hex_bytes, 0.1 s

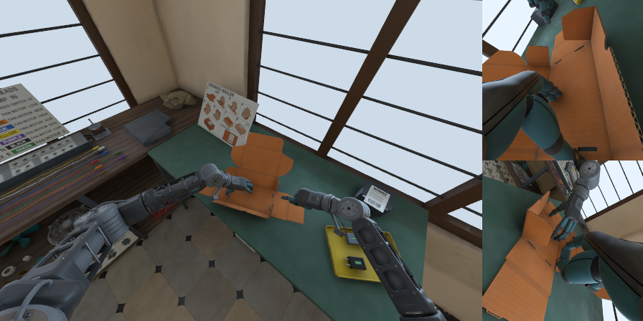R 245 645 318, -3 89 45, -92 -20 34, 0, tips 33 78 95, 29 110 121, 6 40 64, -10 38 59. L -12 710 395, -1 98 18, -99 1 -11, 96, tips 16 11 122, 21 -106 124, 4 -107 125, -12 -107 121. Base. Camera 725, 0 76 65, 100 0 0

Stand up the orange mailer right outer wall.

7F16D27DF863854837FFF8008008007FE7F4801800800800800800800800800800800800800189800800800800800800800800800800800800800800800
